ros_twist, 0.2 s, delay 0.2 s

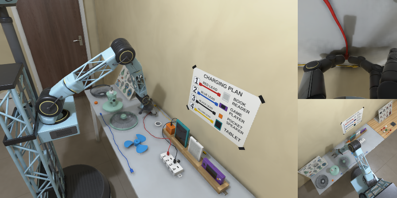R 777 174 14, 42 32 -85, -40 91 14, 6, tips 0 -19 158, 30 121 160, 0 11 160, -30 119 162. Base. Camera 206 -1011 940, 36 78 -52, 91 -41 2

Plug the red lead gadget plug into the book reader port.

twist: {linear: {x: 0.001, y: 0.000, z: 0.065}, angular: {x: 0.00, y: 0.00, z: 0.00}}
gripper: {position: 0.000}
thumb: {thumb_x: 0.000, thumb_y: 0.005, thumb_z: -0.002}
index: {index_x: 0.000, index_y: -0.013, index_z: 0.009}
middle: {middle_x: 0.000, middle_y: -0.011, middle_z: -0.004}
ring: {ring_x: 0.000, ring_y: -0.021, ring_z: 0.016}
cmd_vel: {linear: {x: 0.000, y: 0.000}, angular: {z: 0.00}}
